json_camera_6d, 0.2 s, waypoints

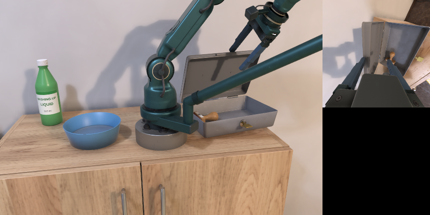R 232 -151 835, -39 57 72, 26 82 -51, 64. Camera 360, -3 -94 -34
{"arm": {"position": [0.232, -0.151, 0.835], "rotation": [0.884, 0.005, 0.468, 0.265, 0.819, -0.509], "gripper": 0.064}}

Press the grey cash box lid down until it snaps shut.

{"arm": {"position": [0.245, -0.109, 0.810], "rotation": [0.902, -0.014, 0.432, 0.259, 0.818, -0.514], "gripper": 0.064}}
